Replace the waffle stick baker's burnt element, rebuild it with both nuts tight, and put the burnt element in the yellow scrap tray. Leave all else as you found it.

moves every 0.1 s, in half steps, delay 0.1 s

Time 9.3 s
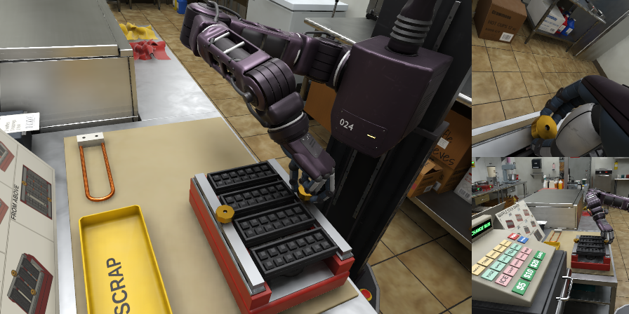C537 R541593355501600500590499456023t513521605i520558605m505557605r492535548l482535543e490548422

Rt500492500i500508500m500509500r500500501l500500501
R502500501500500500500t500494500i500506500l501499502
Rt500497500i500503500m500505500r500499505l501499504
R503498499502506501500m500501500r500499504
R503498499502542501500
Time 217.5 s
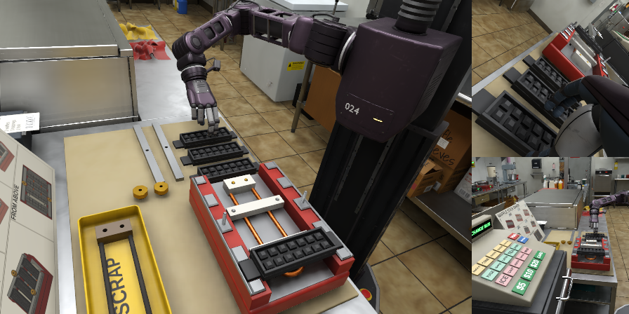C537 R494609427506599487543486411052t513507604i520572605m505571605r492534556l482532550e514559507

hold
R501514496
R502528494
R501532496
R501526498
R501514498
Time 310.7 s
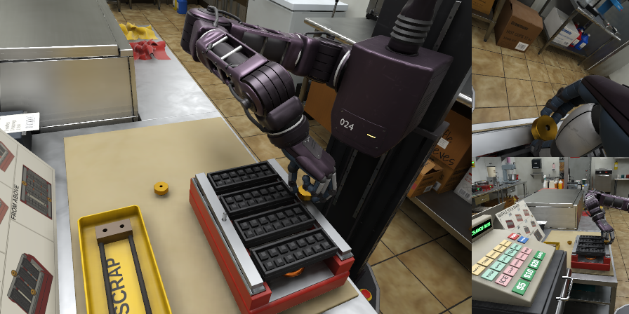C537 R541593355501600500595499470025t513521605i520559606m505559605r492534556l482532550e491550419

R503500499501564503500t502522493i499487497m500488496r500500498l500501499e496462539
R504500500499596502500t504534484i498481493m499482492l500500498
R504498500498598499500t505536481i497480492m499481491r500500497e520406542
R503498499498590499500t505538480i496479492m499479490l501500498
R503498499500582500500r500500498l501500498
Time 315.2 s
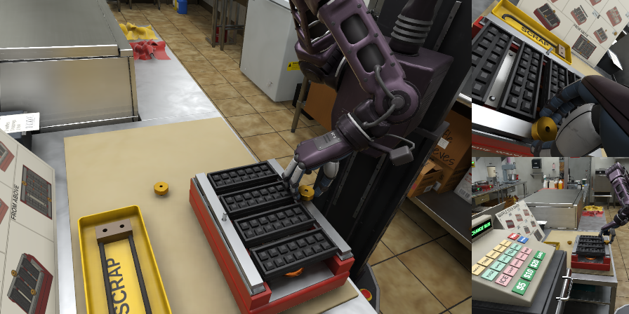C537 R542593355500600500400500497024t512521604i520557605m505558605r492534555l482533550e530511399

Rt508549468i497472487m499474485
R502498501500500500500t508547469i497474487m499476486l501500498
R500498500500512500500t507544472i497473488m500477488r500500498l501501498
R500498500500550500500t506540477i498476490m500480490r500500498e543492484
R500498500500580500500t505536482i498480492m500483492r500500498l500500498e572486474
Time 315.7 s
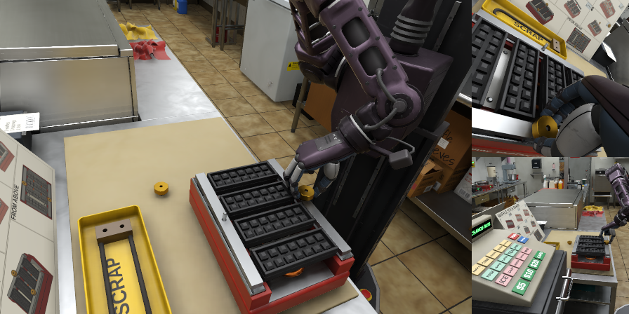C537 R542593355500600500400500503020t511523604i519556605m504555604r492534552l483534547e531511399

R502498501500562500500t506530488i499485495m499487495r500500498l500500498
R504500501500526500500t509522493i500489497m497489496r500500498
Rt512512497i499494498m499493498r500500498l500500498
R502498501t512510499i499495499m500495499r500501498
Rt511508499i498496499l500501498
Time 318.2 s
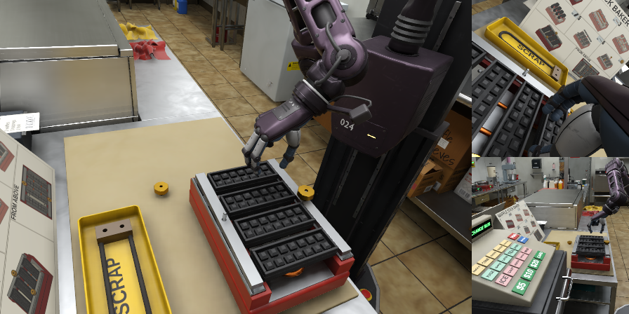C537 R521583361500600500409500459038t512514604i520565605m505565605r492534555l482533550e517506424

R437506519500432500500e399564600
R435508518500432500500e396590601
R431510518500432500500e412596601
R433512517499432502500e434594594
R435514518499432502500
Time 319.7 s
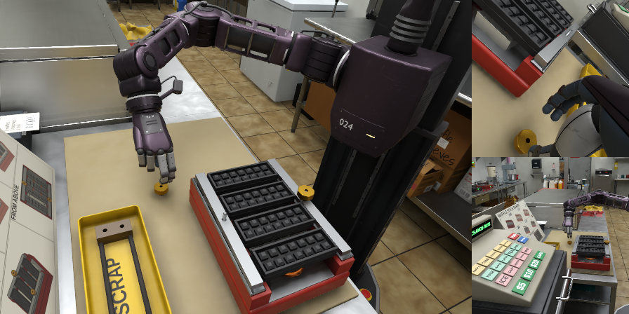C537 R474606374501600500548499412038t512514604i520565605m505565605r492534555l482533550e485555454

hold
hold
hold
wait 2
R504496500
hold
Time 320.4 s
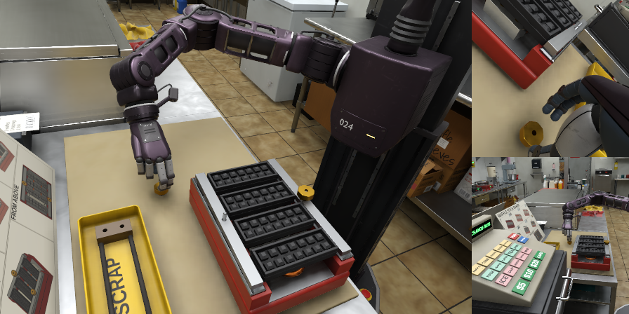C537 R474608374501600500549499413038t512514604i520565605m505565605r492534555l482533550e485555453

hold
hold
R503516499502498501500
R503530499
R503534499
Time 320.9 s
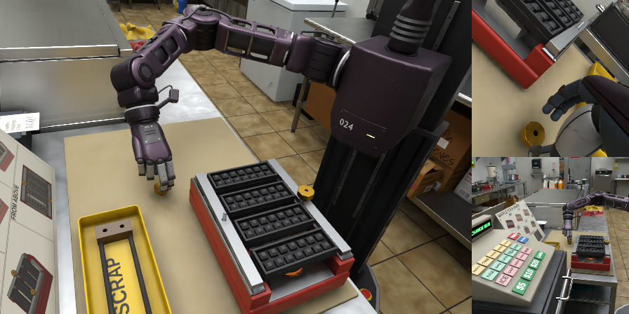C537 R474610374500600500549500413038t512514604i520565605m505565605r492534555l482533550e485556453

R502528501
R504516501
hold
hold
Rt500505500i500495500m500495500
hold
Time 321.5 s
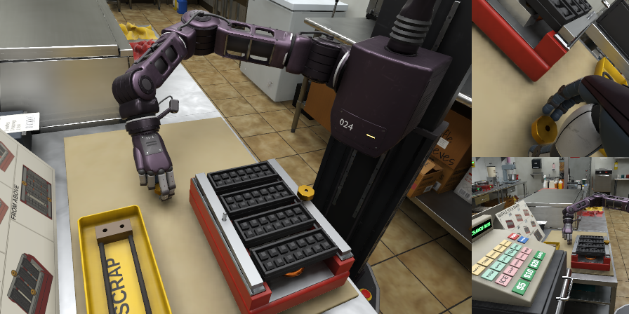C537 R474615374500600500550500413038t512514604i520565605m505565605r492534555l482533550e485558453

Ri500495500m500495500
Rt500504500i500495500m500495500
Rt500503500i500495500m500495500
Rt500503500i500495500m500495500
Rt500501500i500499500m500499500
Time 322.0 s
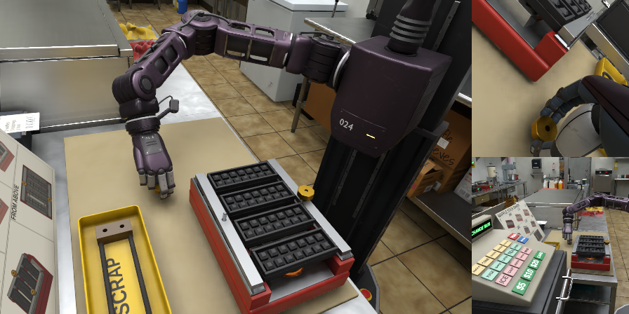C537 R474615374500600500550500413025t513520604i520557606m505557606r492534555l482533550e485558453

Rt501507499i499497499m500497499l500500499
Rt501513497i499495498m500495497r499500497l500500498
Rt501515496i499493498m500493497l501500498
R503498499l501500498
R503492499t501515496i499492498m500493498r500500498l501501498
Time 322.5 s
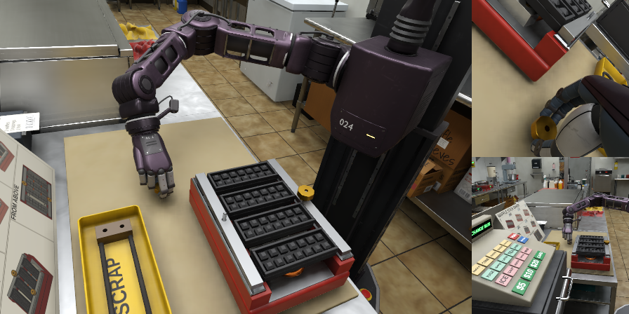C537 R474615374500600500550500413022t513521604i520556605m505556605r491534553l482533548e485558453

R503486499r500500498
R502476501r500500498l500500498
R502470501
R502478501r500500498l500500498
R503488499
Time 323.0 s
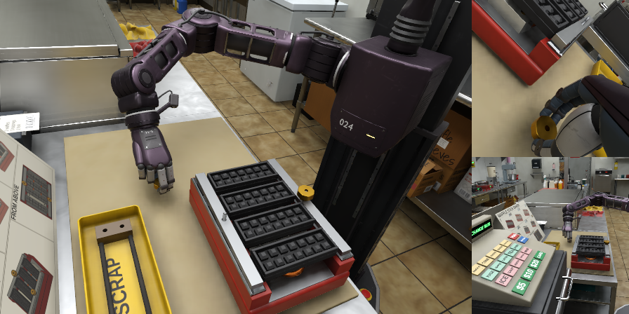C537 R474610374500600500550500413022t512521604i520556605m506556605r492534550l482533545e485557453

hold
R503498499r500501498l500501499
hold
hold
R506470496500498500500
R513440488500496500500e503472493
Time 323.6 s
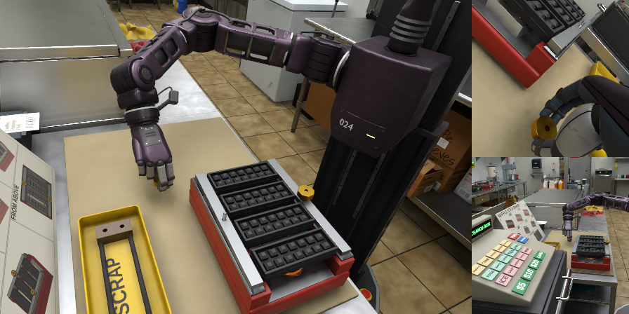C537 R474608374500600500550500413022t512521604i520556605m506556605r492535548l482534544e485556453

R530420471500490500500e505458476
R547420456500482500500
R561430438500476500500
R569444428500472500500
R573458423500470500500e513478417
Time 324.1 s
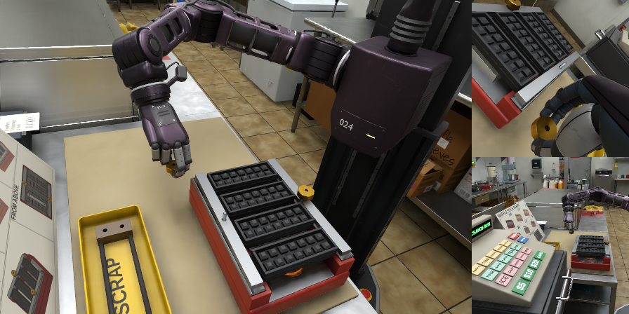C537 R484592364500600500561500421022t512521604i520556605m506556605r492535548l482534544e486548445

R578468421500468500500e519480413
R578478421500470500500e523488408
R578488421500470500500e528496410
R564498435498474499500e527502420
R548504452498480499500
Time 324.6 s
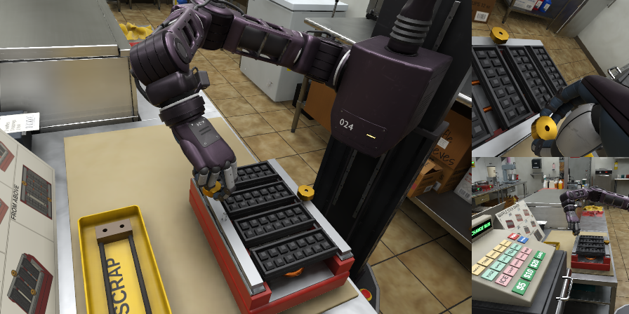C537 R502585344500600501580500440022t512521604i520556605m506556605r492535548l482534544e491544422

R526504476
hold
Rt503515496r500501499l500501499
hold
R503498499
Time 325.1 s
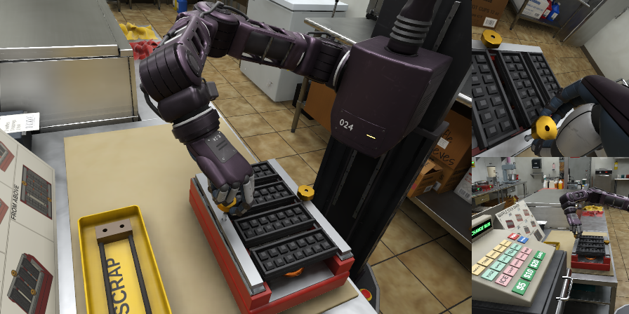C537 R506586339501600500583499445022t513521604i520556605m506556605r492535547l482535543e494545415

R503504499
R503512499499500502500
R503518499
R503518499
R502512501
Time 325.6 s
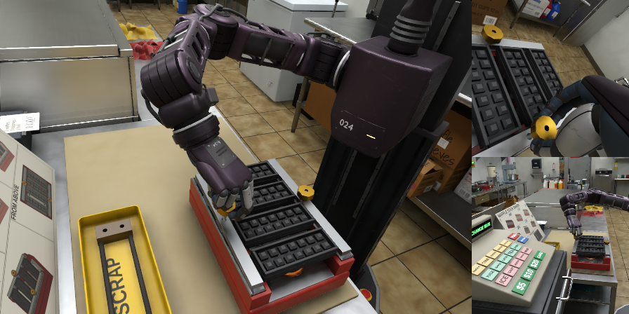C537 R506589339500600500583500445022t514521604i520556605m506556605r492536547l481535543e493547414

hold
hold
Rt500515496
hold
Rt500517495i499491498m499492497
R502502501t502520493i498489497m499491496
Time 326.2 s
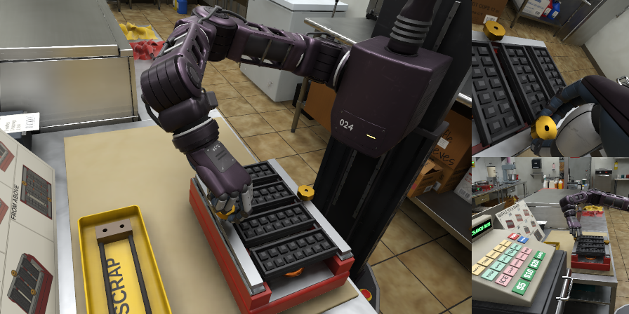C537 R506590339500600500583500445022t513521604i520556605m506556605r492536547l481535543e493547415

R504506501
R504510501t502521494i498488497m500490497
R504508501502508501500m500490497
R502504501502544501500
R502502501502586501500e490452558
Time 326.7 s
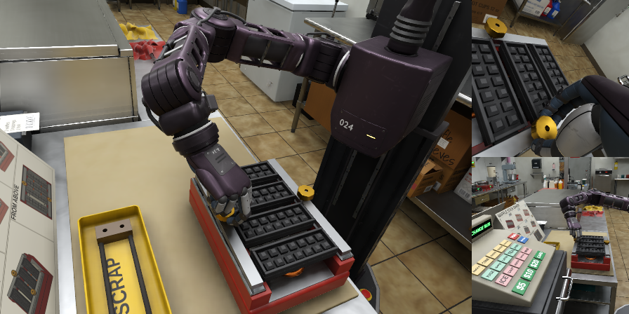C537 R506592339500600500581500441021t512521604i520555605m505555605r492536547l481535543e492547417

R502502501500606500500
R504502501500610500500e526398538
R504504500500604500500
R505504498500600500500t504522493e596360473
R504504500500592500500e615376452
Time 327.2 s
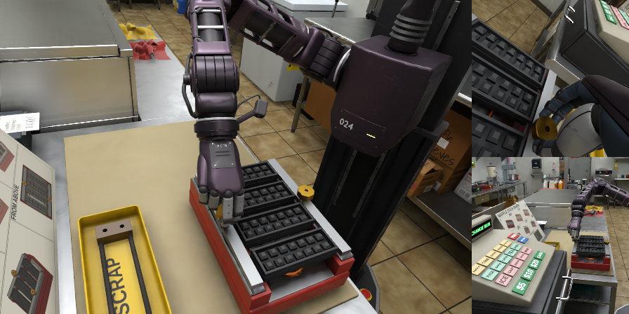C537 R506592339500600501506501400021t510521604i520555605m505555605r492536547l481535543e502522422

R502502501499584502500e599416455
R502502501499576502500t507522493i499491497e563460464
R502502501500574500500e531490469
R502504501502590501500e512512464
R503504499502608501500i498489497e499532452
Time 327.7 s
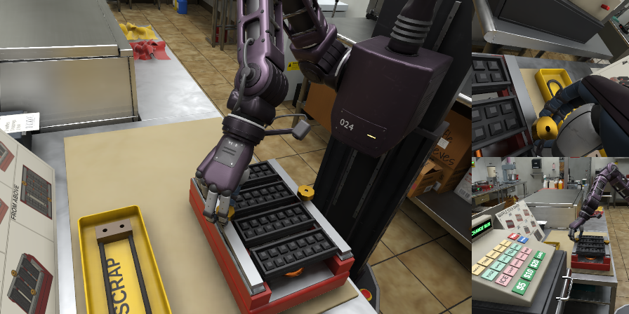C537 R506592339501600500446500416021t511522604i521555605m505555606r492536547l481535543e515511415

R503502497501616503500e498546439
R503502497499618502500
R503504499500618500500e550528421
R503504497502612501500t504516495i498491497m500493497
R503502497502582501500t501506499i499497499m500498499e550518442
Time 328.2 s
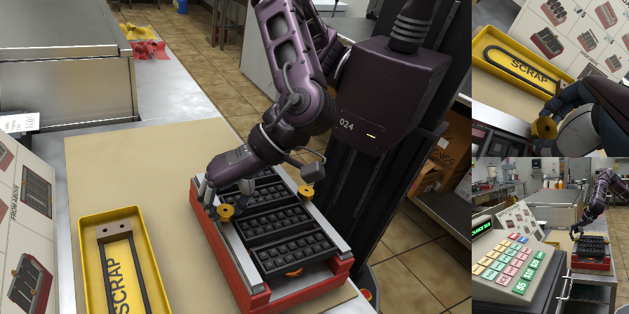C537 R506592339501600499400501507021t512522604i521555606m505555605r492536547l481535543e522520397

R503502497502546501500t500499500i500501500m500501500e540506464
R503502499500520500500t501497500i500503500m500503500
Rt501495500i500505500m500504500
Rt502491500i500509500m500509500r500500503l500499503
Rt501494500r500499503
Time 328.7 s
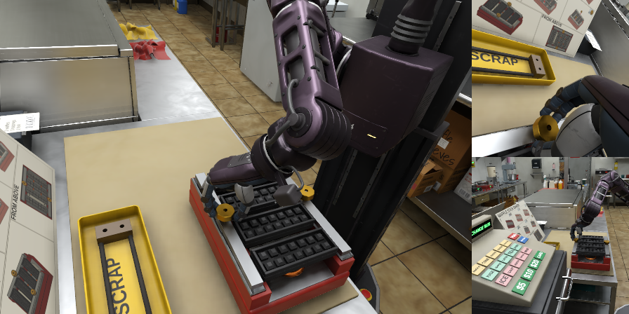C537 R506592339501600500407501536027t512519604i521559606m505559606r492536547l481535543e527520392

Rt501497500i499504500m500504500r500498506l501498505
Rr500500504l500499502
Rt500501500r500500503l501498503
R501500503i500499500m501499500r500500503
Rr500500502l501499502
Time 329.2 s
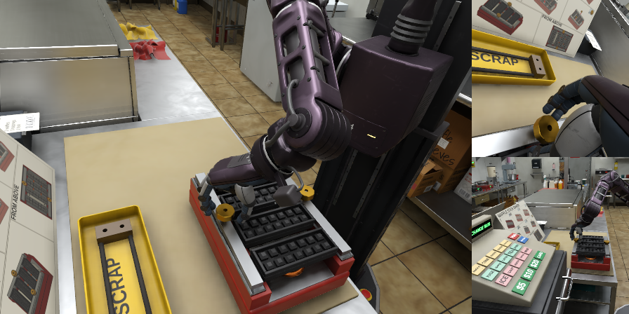C537 R506592339501600500407501536039t513514604i520565606m505565606r492535553l482533548e527520392

hold
Rr500500501
Rl500501501
hold
R502498501499478502500e486496514
R503494499499438502500
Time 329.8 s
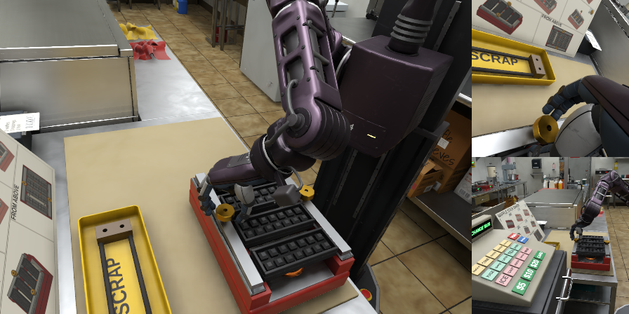C537 R506592339500600500405500532038t513514604i520565606m506564606r492534555l482533550e526520393

R502494501499406502500e448478562
R503496503500394500500e422498575
R504498501500392500500e408518582
R502500501500392500500
R502500501498390499500
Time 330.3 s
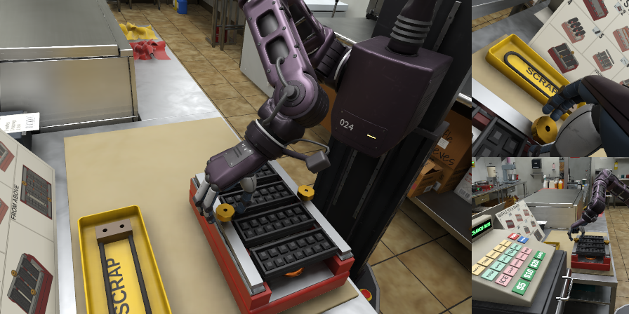C537 R506592339500600500415500447038t513514604i520565606m506564606r492534555l482533550e508520411

R502498501499390497500e436530576
R501500503501394498500
R502500501500398500500
R501500498498402499500e447576537
R501498496498404499500e445610520
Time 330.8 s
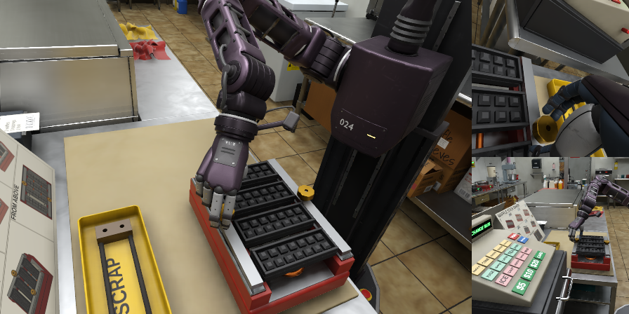C537 R507591339499600500490500401038t513514604i520565606m506564606r492534555l482533550e495532426

R500500500501402498500e455624500
R499502502501398498500
R502502501501392498500t500505500i500494500m500494500
R503500499500392500500e516542431
R504500500500394500500i500494500m500494500e530512424
